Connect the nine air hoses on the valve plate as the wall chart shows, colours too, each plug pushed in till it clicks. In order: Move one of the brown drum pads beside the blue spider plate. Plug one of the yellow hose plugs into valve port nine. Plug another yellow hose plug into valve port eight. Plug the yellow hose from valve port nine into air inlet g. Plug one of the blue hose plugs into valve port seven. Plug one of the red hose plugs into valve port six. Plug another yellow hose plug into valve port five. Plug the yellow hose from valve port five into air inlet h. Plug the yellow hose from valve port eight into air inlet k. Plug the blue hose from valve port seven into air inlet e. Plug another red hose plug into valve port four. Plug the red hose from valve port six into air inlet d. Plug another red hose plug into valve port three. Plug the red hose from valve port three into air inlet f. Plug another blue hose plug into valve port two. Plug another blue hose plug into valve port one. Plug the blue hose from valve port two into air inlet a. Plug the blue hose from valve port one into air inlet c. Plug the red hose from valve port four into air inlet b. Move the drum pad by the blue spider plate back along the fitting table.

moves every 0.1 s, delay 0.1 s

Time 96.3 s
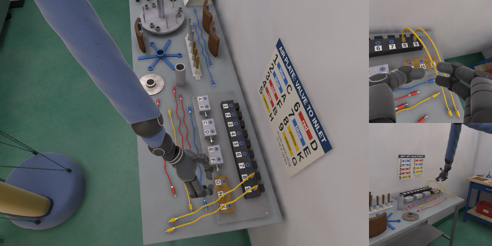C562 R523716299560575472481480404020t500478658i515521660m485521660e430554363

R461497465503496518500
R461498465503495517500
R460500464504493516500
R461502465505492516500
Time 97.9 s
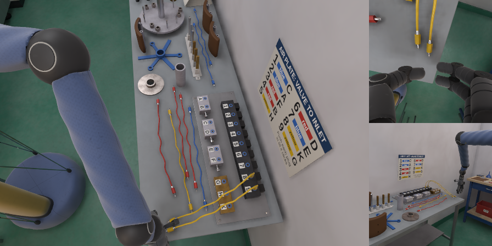C562 R478751260500600500533500406020t500478658i515521660m485521660e434596336

hold
hold
hold
R499498500500499500500
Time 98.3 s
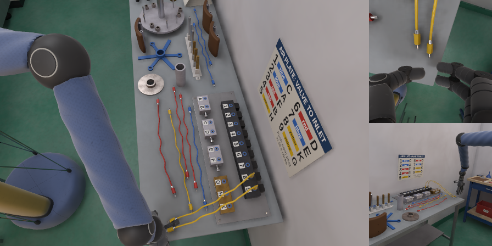C562 R478751260501600500533500406020t500478658i515521660m485521660e434596336

R504501503501500498500
R514506507502501493500
R521509510503501490500
R524510511504500489500
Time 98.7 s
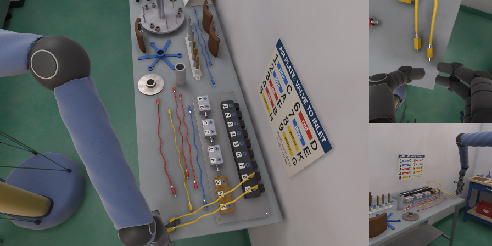C562 R481753261505600502533500406020t500478658i515521660m485521660e434597335

R521509510503500491500
R513508507
R507506503
R504504500
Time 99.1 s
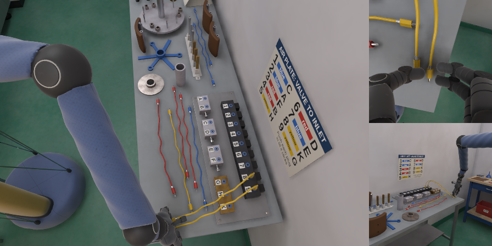C562 R491758265516599506533500405020t500478658i515521660m485521660e433602333

R504501496500499499500
R504499493500495499500
R502499491500493499500
R502499491500493500500
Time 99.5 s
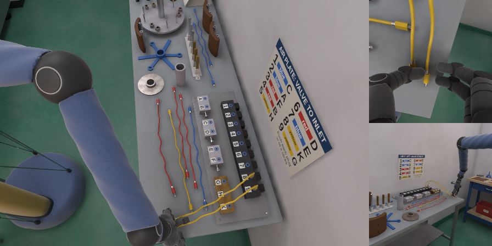C562 R493759263516598506536500407020t500478658i515521660m485521660e433604331

R502499490500492500500
R502500490500492500500
R502502490500493499500
R503502491500493499500
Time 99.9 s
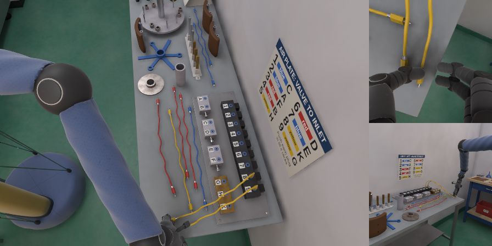C562 R494760259515599508546500411020t500478658i515521660m485521660e432610327

R501502493500494500500
hold
R497499503
R495499509
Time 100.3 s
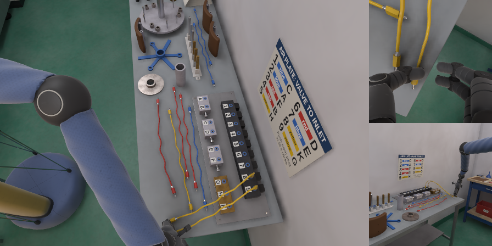C562 R495761256515598509553500415020t500478658i515521660m485521660e430614324

R496500509
R497501505
R498502502t500499501
Rt500498502
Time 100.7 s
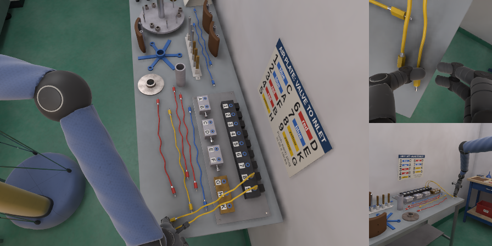C562 R494761258515598509553500415019t500479657i515521660m485521660e431612325

hold
Rt500497503
hold
R497496500t500496503
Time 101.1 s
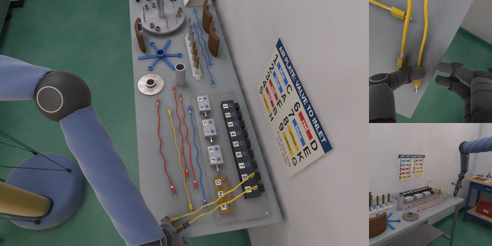C562 R494762258515598509553500415018t500480657i515521660m485521660e431613325

R496488499t500496503
R496480499t500497502
R496475499t500500499
R496481499t500502499
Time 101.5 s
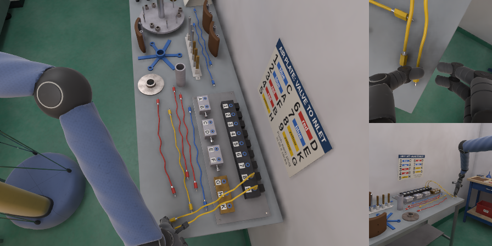C562 R493757258515598509553500415022t500476660i515521660m485521660e432609327

R498490500
Rt500501499
hold
hold
